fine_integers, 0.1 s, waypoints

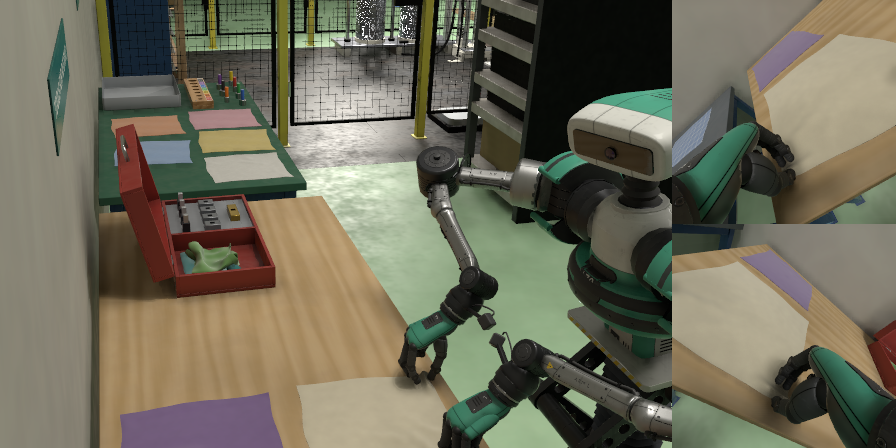R 413 -89 15, 0 0 -100, 100 -7 0, 15, tips 15 30 125, 23 61 125, 6 60 125, -10 40 66, -21 39 60. L 432 149 16, 1 -1 -100, -100 2 -1, 9, tips 15 -34 125, 24 -58 126, 7 -58 125, -10 -40 66, -22 -39 60. Base. Camera 957 1157 951, -25 -88 -41, -96 26 2
41347,-8897,1526,22960,21423,57,1535,1502,3023,12482,2337,6084,12509,615,6032,12510,-988,4020,6611,-2130,3903,5970,43224,14889,1557,21976,-22412,157,864,1529,-3450,12476,2398,-5811,12607,677,-5816,12529,-979,-4031,6614,-2162,-3936,5960,0,0,0

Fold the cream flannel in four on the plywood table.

41484,-8894,1282,22904,21539,-26,532,1501,3639,12390,2337,5684,12509,615,5532,12510,-1078,4034,6609,-2073,3893,5981,43106,14925,1353,21829,-22469,12,0,1530,-4050,12476,2398,-5111,12507,677,-5316,12529,-984,-4011,6637,-2145,-3936,5971,-5,38,0
